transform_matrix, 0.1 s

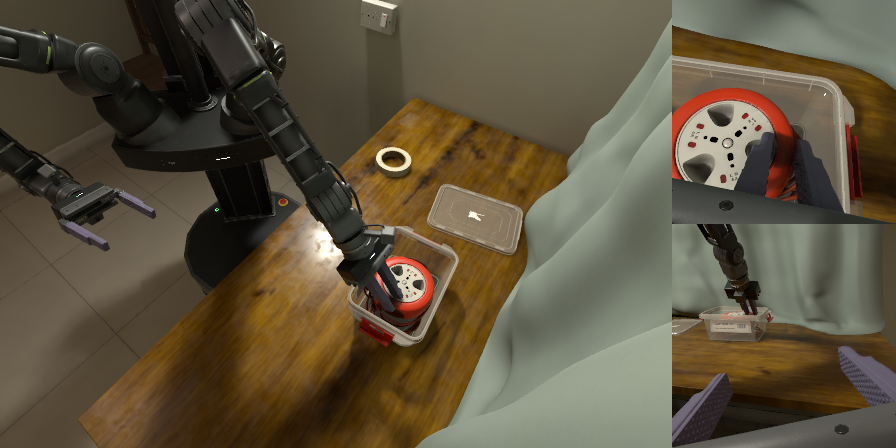R 410 -127 158, 57 81 -12, 81 -54 23, 110. L 636 424 98, 43 44 -79, 69 -72 -2, 23. Camera 895 267 742, -59 9 -80, 15 99 0
right matrix: -0.124 0.812 0.570 0.410 0.229 -0.536 0.813 -0.127 0.966 0.232 -0.119 0.158; gripper: 0.110
left matrix: 0.578 0.692 0.431 0.636 0.536 -0.721 0.439 0.424 0.615 -0.023 -0.788 0.098; gripper: 0.023

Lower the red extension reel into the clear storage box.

right matrix: -0.125 0.812 0.571 0.410 0.230 -0.536 0.812 -0.127 0.965 0.233 -0.120 0.158
left matrix: 0.579 0.692 0.431 0.636 0.533 -0.722 0.441 0.423 0.616 -0.026 -0.787 0.094; gripper: 0.000
